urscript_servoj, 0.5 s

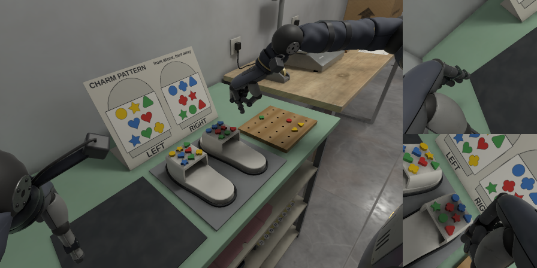R joints 111 54 -98 112 86 -61 31, 532 -163 149, 1 -1 -100, 86 51 0, 0, tips 21 44 80, 17 47 124, 6 44 74, -10 40 67, -23 38 60. L joints 95 80 -72 119 79 -81 40, 482 356 174, 0 0 -100, -100 -2 0, 96, tips 15 12 123, 21 -103 125, 4 -106 126, -13 -107 121, -28 -104 102. Torso joints 597. Camera 158 303 491, 64 -50 -58, -67 -74 -10
servoj([1.9311, 0.9398, -1.7088, 1.9563, 1.4969, -1.0675, 0.5481]) # right
rq_move(255) # right
set_thumb([0.021, 0.044, 0.080]) # right
set_index([0.017, 0.047, 0.124]) # right
set_middle([0.006, 0.044, 0.074]) # right
set_ring([-0.010, 0.040, 0.067]) # right
set_little([-0.023, 0.038, 0.060]) # right
servoj([1.6560, 1.3928, -1.2487, 2.0718, 1.3705, -1.4210, 0.6932]) # left
rq_move(0) # left
set_thumb([0.015, 0.012, 0.123]) # left
set_index([0.021, -0.103, 0.125]) # left
set_middle([0.004, -0.106, 0.126]) # left
set_ring([-0.013, -0.107, 0.121]) # left
set_little([-0.028, -0.104, 0.102]) # left
set_torso([0.597])

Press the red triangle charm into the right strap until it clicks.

servoj([1.9795, 1.0845, -1.5690, 1.9137, 1.8539, -1.1994, 0.0335]) # right
set_index([0.017, 0.047, 0.125]) # right
set_little([-0.022, 0.038, 0.060]) # right
servoj([1.6553, 1.3926, -1.2492, 2.0715, 1.3695, -1.4203, 0.6932]) # left
set_index([0.021, -0.105, 0.125]) # left
set_middle([0.004, -0.107, 0.126]) # left
